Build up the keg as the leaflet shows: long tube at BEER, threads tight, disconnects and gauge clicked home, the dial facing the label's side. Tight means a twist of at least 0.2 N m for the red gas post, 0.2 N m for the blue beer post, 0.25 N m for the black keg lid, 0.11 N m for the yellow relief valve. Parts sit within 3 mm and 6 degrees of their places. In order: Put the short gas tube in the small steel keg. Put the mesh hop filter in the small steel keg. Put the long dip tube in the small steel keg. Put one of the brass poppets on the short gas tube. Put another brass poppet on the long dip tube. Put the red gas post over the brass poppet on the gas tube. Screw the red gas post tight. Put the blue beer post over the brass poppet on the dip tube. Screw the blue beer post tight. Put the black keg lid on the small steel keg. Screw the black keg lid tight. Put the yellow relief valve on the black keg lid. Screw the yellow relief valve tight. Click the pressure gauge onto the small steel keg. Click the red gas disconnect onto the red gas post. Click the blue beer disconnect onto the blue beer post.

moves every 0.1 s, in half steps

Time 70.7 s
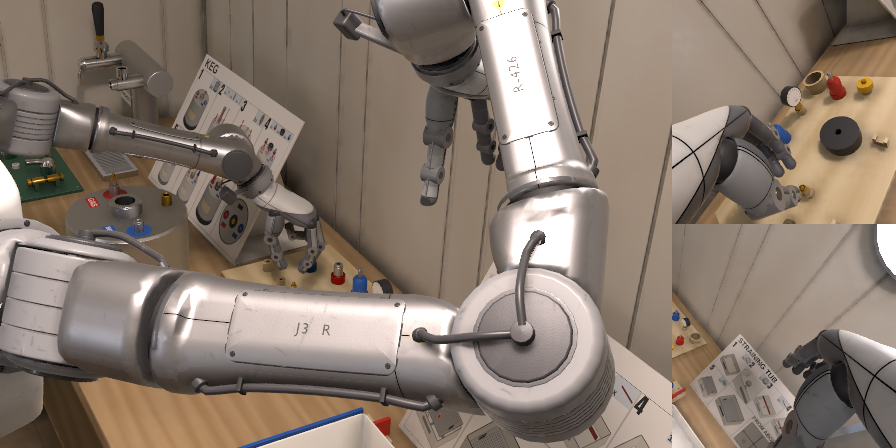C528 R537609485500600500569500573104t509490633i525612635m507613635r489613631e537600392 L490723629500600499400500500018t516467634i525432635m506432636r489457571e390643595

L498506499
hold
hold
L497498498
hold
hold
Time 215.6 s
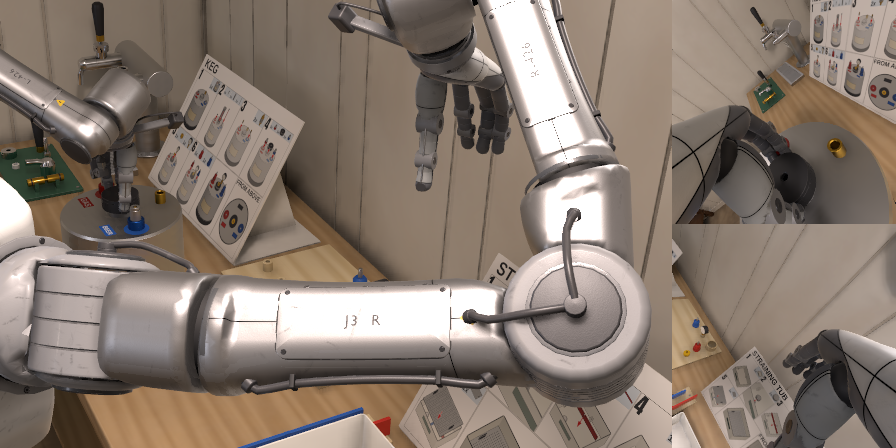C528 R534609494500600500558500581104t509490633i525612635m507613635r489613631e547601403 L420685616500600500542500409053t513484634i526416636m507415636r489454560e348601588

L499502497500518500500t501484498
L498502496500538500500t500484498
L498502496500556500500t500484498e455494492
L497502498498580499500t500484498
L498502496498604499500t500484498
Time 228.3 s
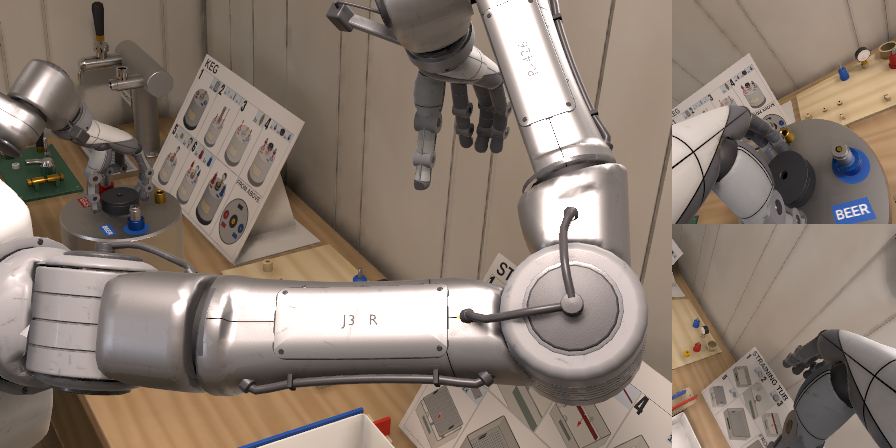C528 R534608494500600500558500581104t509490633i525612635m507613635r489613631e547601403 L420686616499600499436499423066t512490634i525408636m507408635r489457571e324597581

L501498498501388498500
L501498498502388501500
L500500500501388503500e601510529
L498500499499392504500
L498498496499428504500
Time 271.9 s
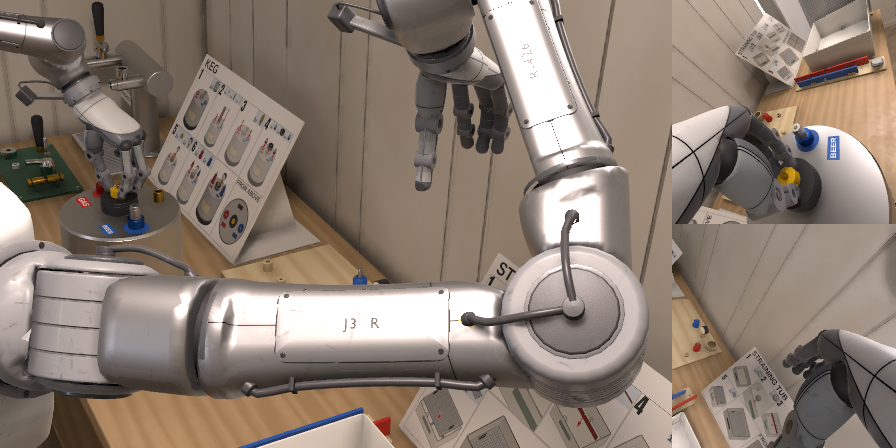C528 R534609494500600500558500581104t509490633i525612635m507613635r489613631e547601403 L419681617500600501409500541015t516464633i526434636m506433635r489454560e330601583

L500498500499612502500t499484495i498511496
L500498500499614502500t499484495e618538529
L498498499499614502500t498484495
L498498499499600502500t498484495
L498498499499560504500t498483494
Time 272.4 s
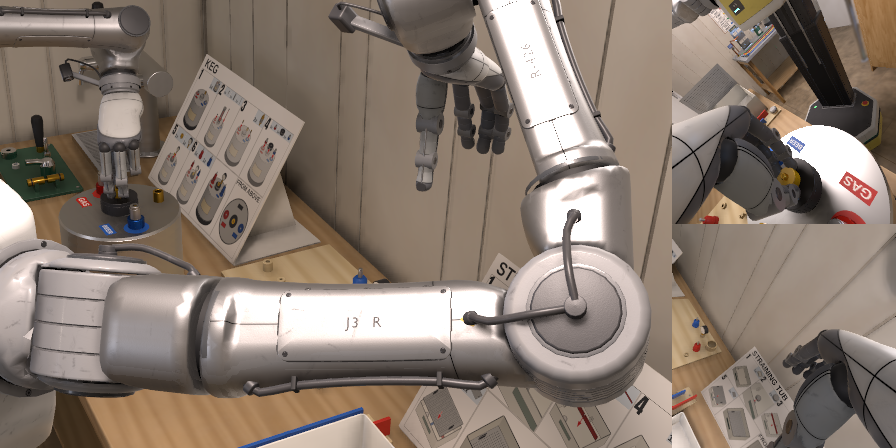C528 R535609494500600500558500581104t509490633i525612635m507613635r489613631e547601403 L419682617502600499489501599015t516465634i526435635m506434635r489454560e354611589

Lt498483494
Lt498483494m501508497
Lt498483494
Lt498483494
Lt498483494
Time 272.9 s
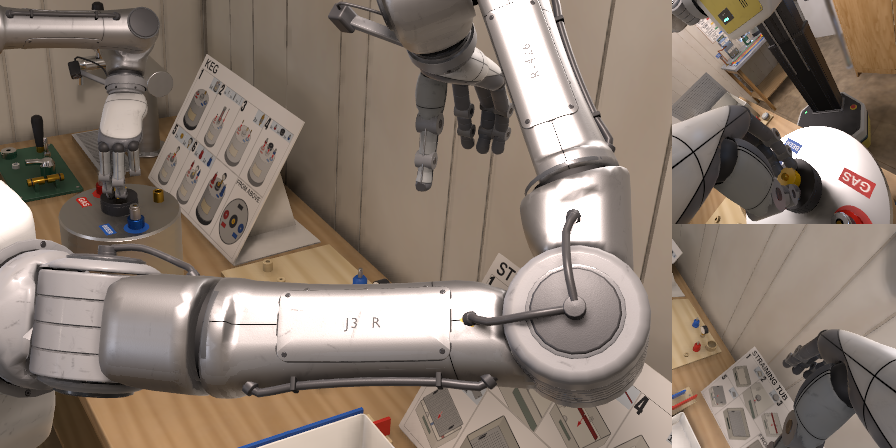C528 R534609494500600500558500581104t509490633i525612635m507613635r489613631e547601403 L420681617500600500493500600015t516465634i526435635m507433635r489454560e357611589

L497496498t498483494
Lt498483494
Lt498483494
Lt498483494
Lt498483494
Lt498484495i498509497m500507497
Lt499493498i499504499m500503499
L497496498500496500500t500501500i500499500m500499500
L497496498500482500500e496496499
L497498498500466500500i500499500m500499500
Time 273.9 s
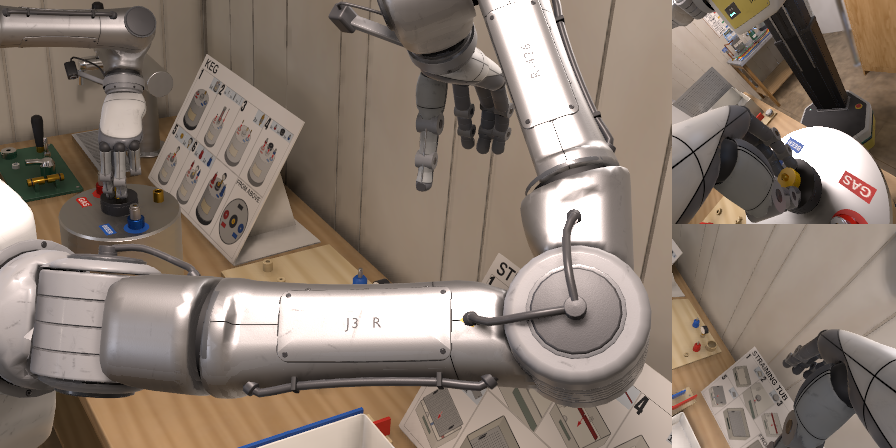C528 R534609494500600500558500581104t509490633i525612635m507613635r489613631e547601403 L419681617500600500487500599019t516467634i527433635m507432635r489454560e356611589

L495498497501436498500t500500499i500499500m500499500
L495498497501408498500t500501500i500498500m500499500e418478489
L495498497501390498500t499504500i500494500m500495500r500501502
L497496498501386498500t499505501i499494500m500495500r500501505
L497496498499388497500t499503501r500501506e412460470
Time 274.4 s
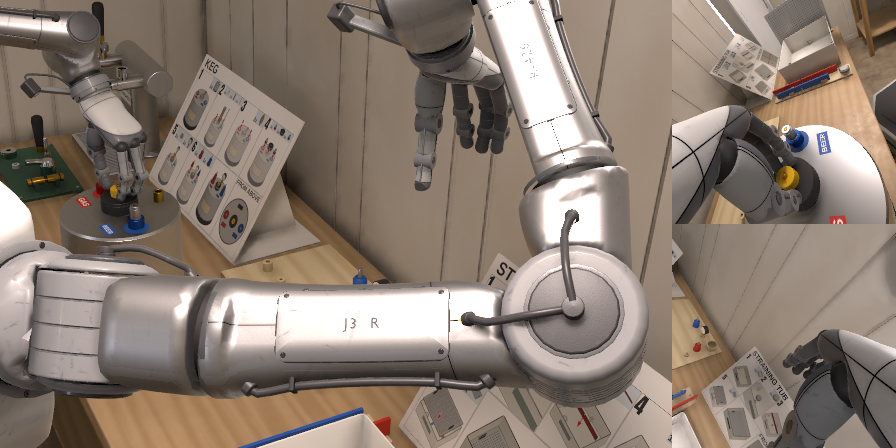C528 R534609494500600500558500581104t509490633i525612635m507613635r489613631e547601403 L419682617498600501420498560027t515471634i526428636m507427635r489455562e335604585

L499498497501394496500t500501500m500499500r500501506
L499498497502406497500r500501505e456444473
L501498496502426497500r500501505
L501496496502442497500r500501503e497452486
L501498496502448497500e505454489
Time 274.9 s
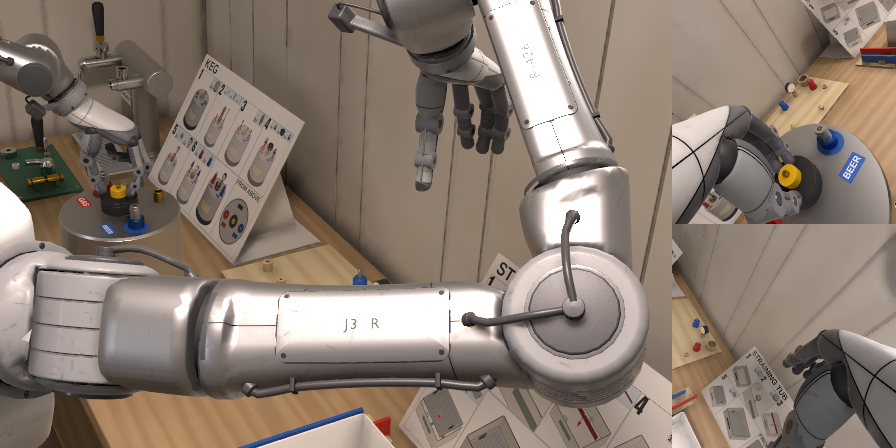C528 R534609494500600500558500581104t509490633i525612635m507613635r489613631e548601404 L419681617499600500402499483030t515472634i526426636m507426635r489456571e325591579

L502498494501450498500
L501498491499446497500
L499500494501438498500
L498500499501434498500
L500498500501422498500e507532512
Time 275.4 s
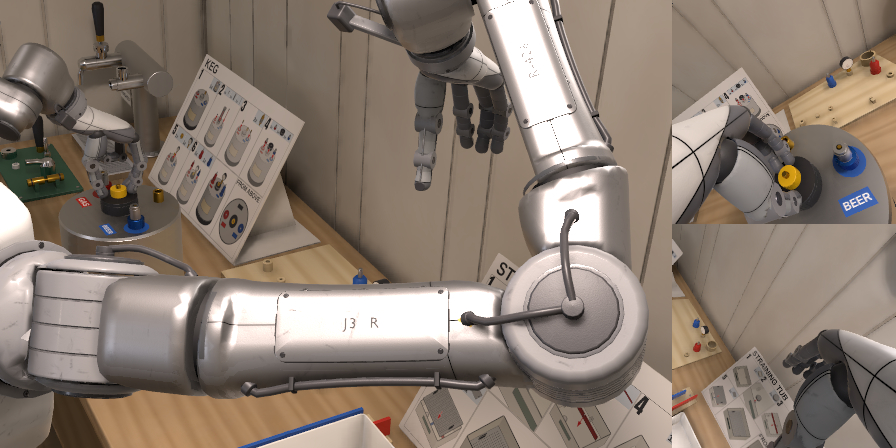C528 R534609494500600500558500581104t509490633i525612635m507613635r489613631e547601403 L419681617499600499421499439030t515472634i526426636m507426635r489457571e321594578

L502498497501404498500
L504498498503390499500e560518528
L502500497502386501500
L503498499502386501500e603508533
L501498498501384503500
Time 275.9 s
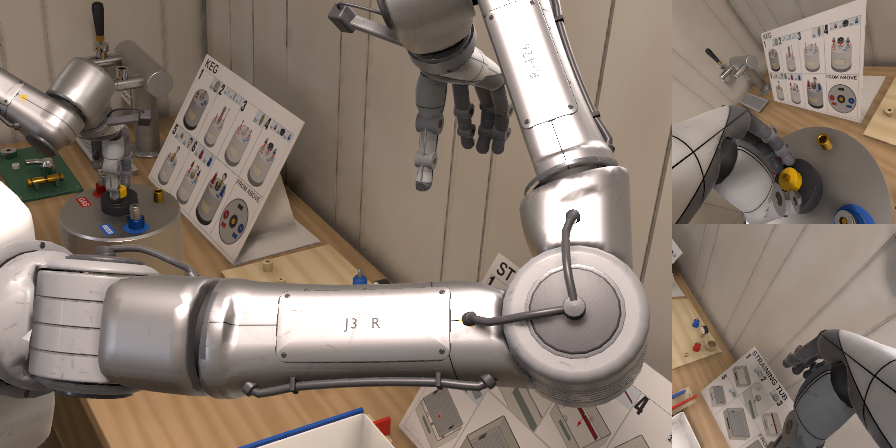C528 R534609494500600500558500581104t509490633i525612635m507613635r489613631e548601404 L420681617502600500514499401030t515472634i526426636m507426635r489457571e335598584

L499498497499384504500e617504523
L499498497499384504500
L501496496499410504500
L499500494499454504500
L498500496
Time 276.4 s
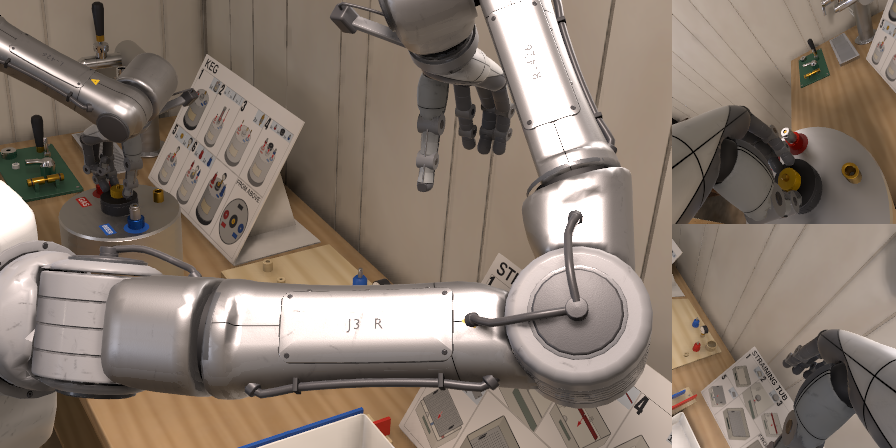C528 R535609494500600500558500581104t509490633i525612635m507613635r489613631e547601403 L420681617501600501577500436030t515472634i526426636m507426635r489457571e356600588

hold
hold
L497498501499502502500t500498500i500504500m500504500
Lt501494500i500505500m500505500
L498500499500502500500t501491501i500506500m500505500
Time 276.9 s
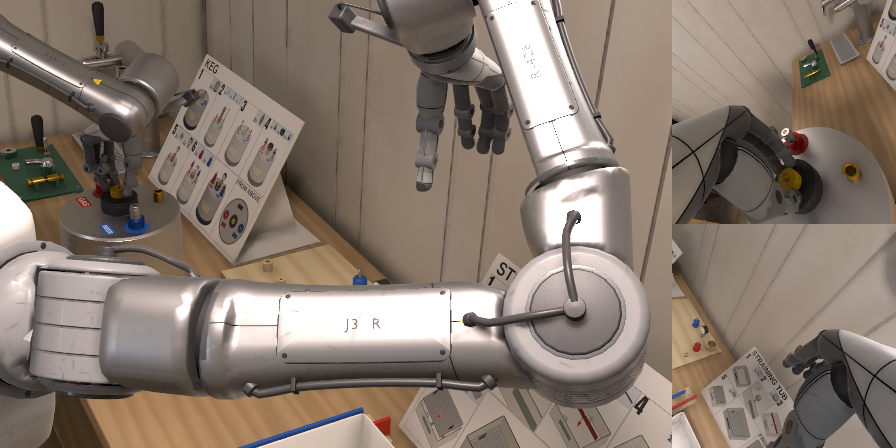C528 R535609494500600500558500581104t509490633i525612635m507613635r489613631e547601403 L420681617500600500576500435022t515468634i526430636m507430635r489457571e357600588

L497500498500504500500t500497501i500506500m500505500
L497498498500506500500t500502500i500505500m500505500
L497498498500510500500t500495498i500502499m500502499
L497500498498528499500t501486496i499505498m499504498r500500498e482492498
L498500496498550499500t502480494i498508497m499508496r500500497
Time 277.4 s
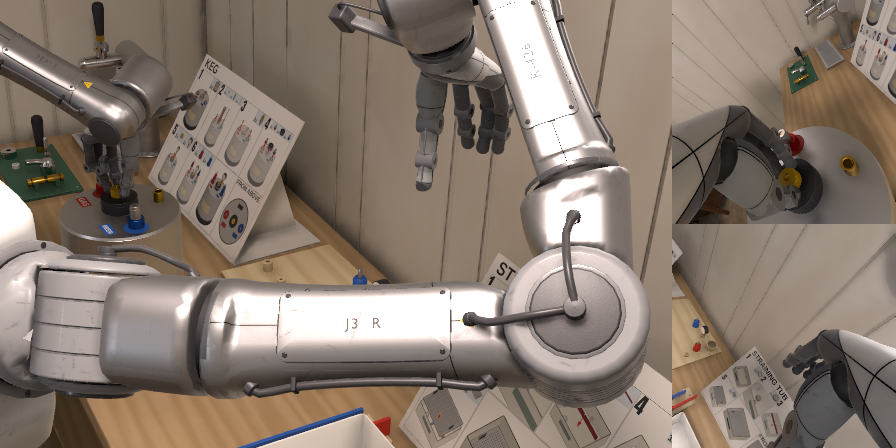C528 R535609494500600500558500581104t509490633i525612635m507613635r489613631e547601403 L420681617500600499565500424017t516466634i526433635m507433635r489457570e354599588

L497498498500578500500t502480494i498510497r500500497
L496498499501600498500t501481494m500509496r500500497
L496498499499612497500t501481494i498511496r500500497e405494480
L494498498499614497500t501481494r500500497
L497498498499614497500t501481494r500499497
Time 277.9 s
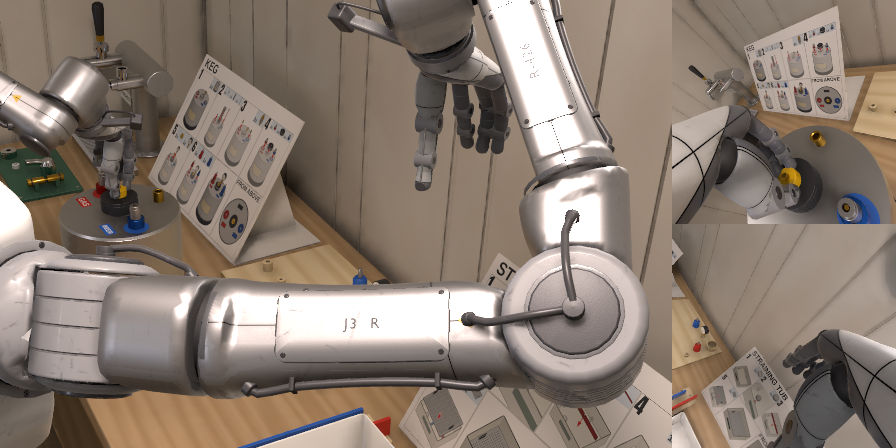C528 R534609494500600500558500581104t509490633i525612635m507613635r489613631e547601403 L420681617499600499489499401015t516465634i525434635m506433635r489457566e334598584

L497498498499614497500t501481494i499510497r500499497e424494470
L495498497499614497500t501481494r500499497
L495500497499610497500t501481494r500499497e479462481
L497498498499588497500t500482494m500510496
L498498499499564497500t500483494r500499499
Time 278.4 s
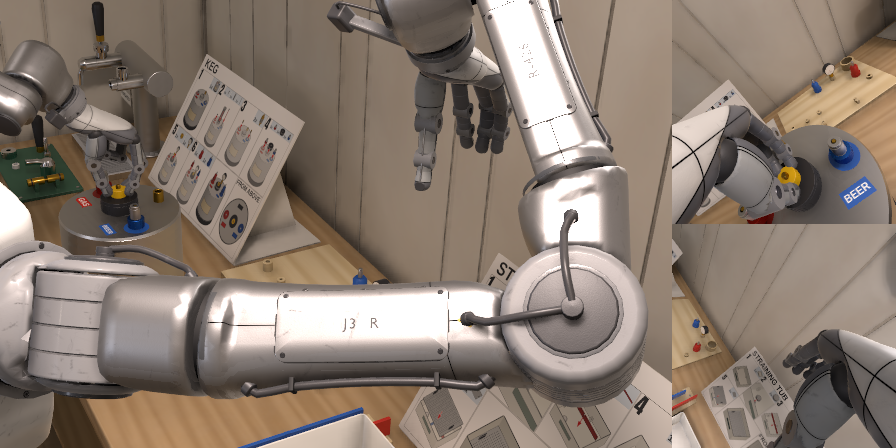C528 R534609494500600500558500581104t509490633i525612635m507613635r489613631e548602404 L419681617499600500410499456015t516464634i527433635m507432635r489455561e323591578

L498498499498550499500t500483494r500498499
L497498501500546500500t500483494e534474506
L497498501502548501500t500483494e509522511
L497498498500558500500t500482494
L496498499497568501500t500482494
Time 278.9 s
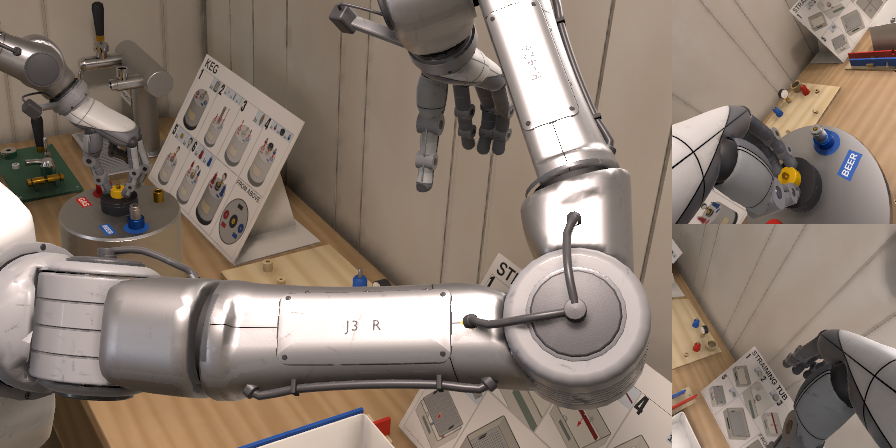C528 R534609494500600500558500581104t509490633i525612635m507613635r489613631e547602403 L419681617500600500400500502015t516464634i527433635m507432635r489453560e326590579

L497498498497576501500t500482494
L497498498500592500500t500482494
L497498498500606500500t500482494
L497498498499612502500t500482494e599554535
L498498499499614502500t500482494
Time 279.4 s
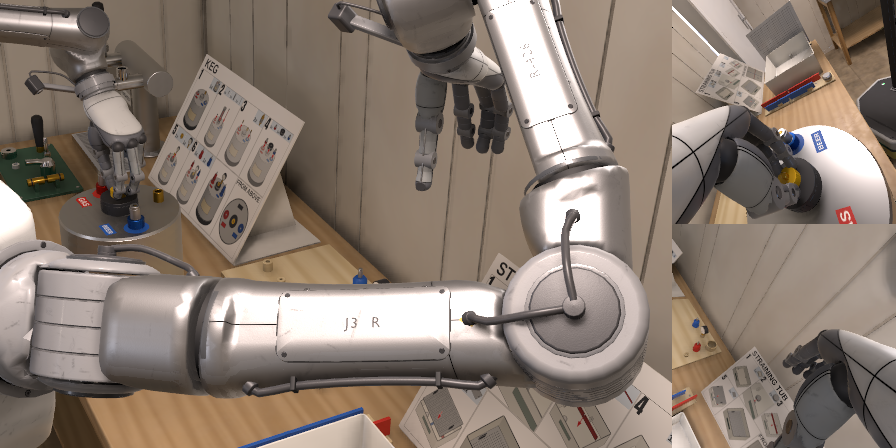C528 R534609494500600500558500581104t509490633i525612635m507613635r489613631e547601403 L419681617501600500438500579015t516464634i526434635m507432635r489453560e339605586

L498498499499614502500t499482494e621532521
L497498498501604503500t499482494
L497498498499564504500t499482494
Lt499481494m500509497
Lt499481493m500508497
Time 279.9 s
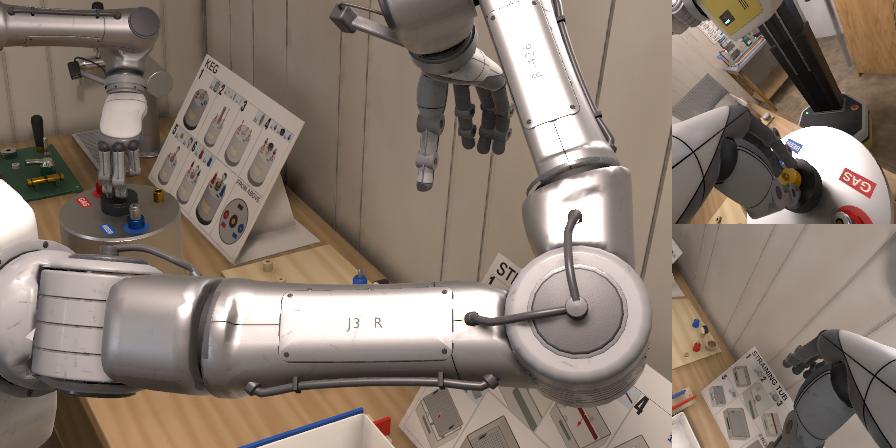C528 R535609494500600500558500581104t509490633i525612635m507613635r489613631e547601403 L420681617501600499493501600015t516465634i526434635m507433635r489453560e357610589

Lt499481493
Lt499486496i498506498m500506498
L494498498502498501500t500496499i499502499m500502499
L494498498502492501500t500501500i500499500m500499500
L496498499502476501500
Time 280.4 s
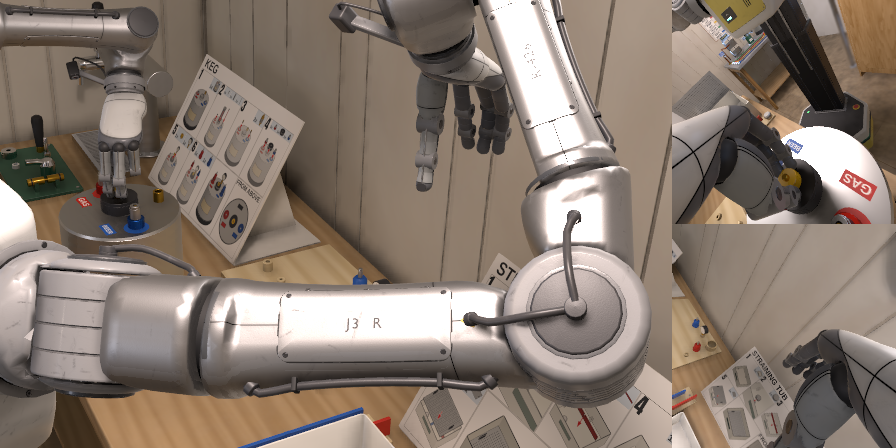C528 R535609494500600500558500581104t509490633i525612635m507613635r489613631e547601403 L419681617500600499491501600018t516467634i526434635m507433635r489453560e357610589

L496498499502454501500i500499500m500499500e471490497
L494498498502422501500t500500499i500499500m500499500
L494498498500398500500t500502500i500496500m500496500
L494498498501386498500t499505500i500493500m500494500r500502504e401466479
L496496499501386498500i500494500r500501505
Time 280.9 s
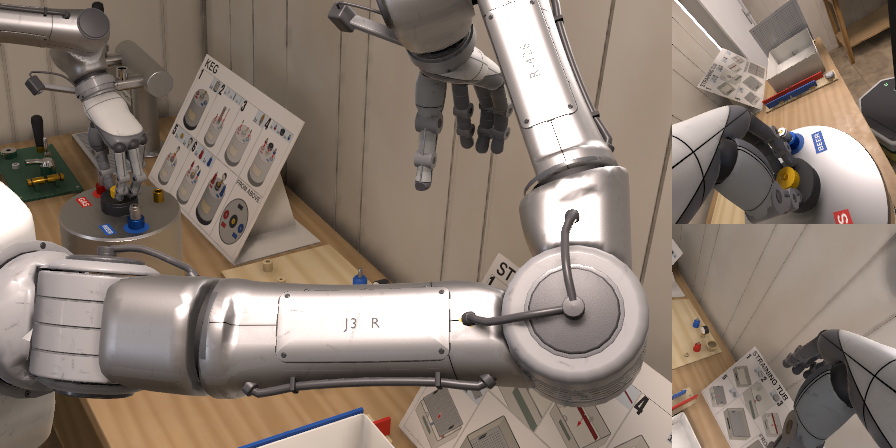C528 R534608494500600500558500581104t509490633i525612635m507613635r489613631e547601403 L419682617498600500421499562027t515471634i526428635m507427635r489454562e339604586

L497496498501390498500r500501506
L497498498501396498500t500501500i499500500m499500500r500501506e441448470
L499496497502414497500m500501500r500501505
L501496496502434497500r500502504
L501498496502444497500
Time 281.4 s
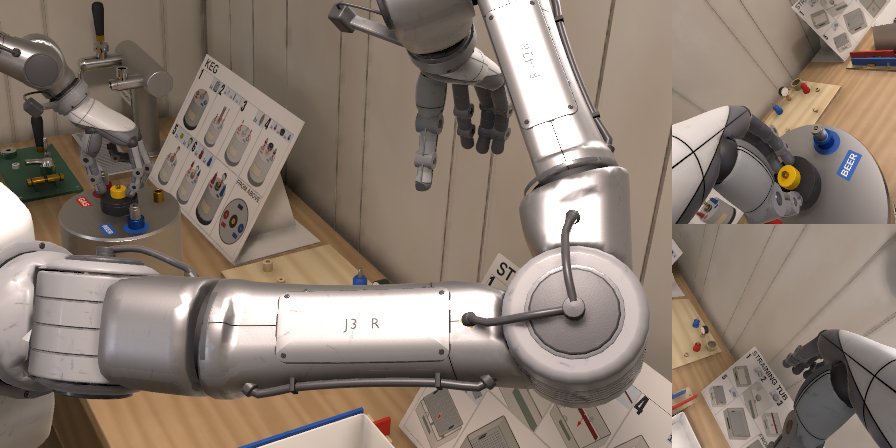C528 R534609494500600500558500581104t509490633i525612635m507613635r489613631e548601404 L419682617498600499400498494030t515473634i525426635m507426635r489456570e326591580

L499498497502448497500
L499498494501448498500r500500501
L500498493501442498500
L501498496501436498500
L501498498502430497500
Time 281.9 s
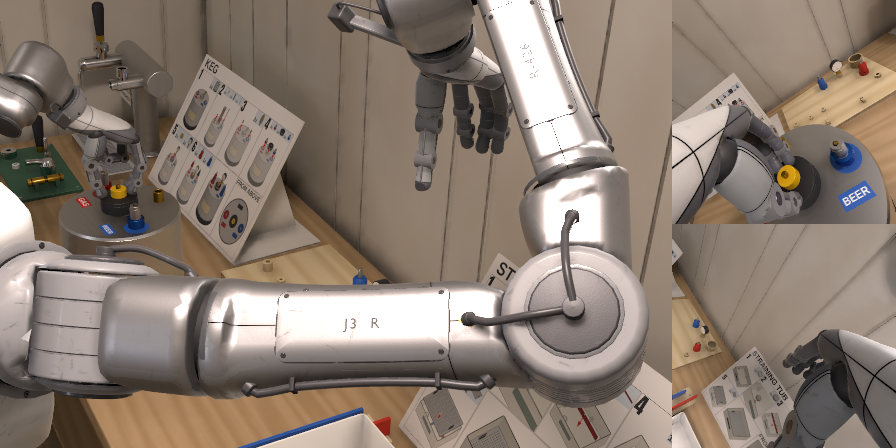C528 R534609494500600500558500581104t509490633i525612635m507613635r489613631e548601403 L419681617499600499420498440030t515473634i525427635m507427635r489456571e322592578

L501498498504414498500
L501498498503398499500e542524523
L504498498503388499500
L504498498502386501500e598508534
L501498498501386503500
